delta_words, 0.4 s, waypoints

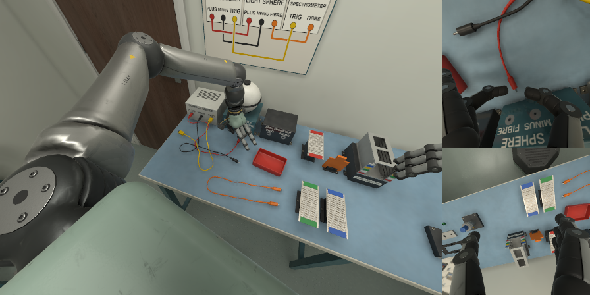R 458 306 151, 0 100 0, -84 0 55, 126, tips 0 -75 145, 23 74 147, 0 74 147, -23 74 147. L 71 583 541, 9 100 -2, -62 7 78, 25, tips 0 22 128, 23 -103 129, 0 -20 131, -23 -103 129. Base. Head 33 51. Camera 1475, 0 78 62, 100 0 0

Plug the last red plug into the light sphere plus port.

R right 0 L right 6 down 15 near 15 ccw 25 open 1t500500500i500500500m500499500r500500500 B500500500
